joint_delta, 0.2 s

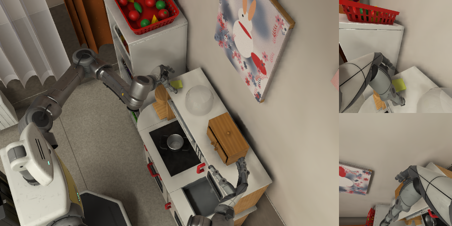R joints 38 27 20 121 71 -81 102, 649 -234 1211, 14 98 13, 93 -9 -35, 104, tips 9 -10 133, 25 112 135, 7 113 135, -11 113 131. L joints 56 55 -51 125 27 -109 149, 685 259 1034, 63 -22 -74, -29 -96 3, 61, tips 10 2 134, 16 -103 136, 7 -47 80, -11 -44 71. Torso joints 665. Camera 283 -576 2450, 20 43 -88, 90 -43 -1

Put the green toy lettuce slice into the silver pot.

L496492494493490497507487t502490500i500510500m500500500r500500500
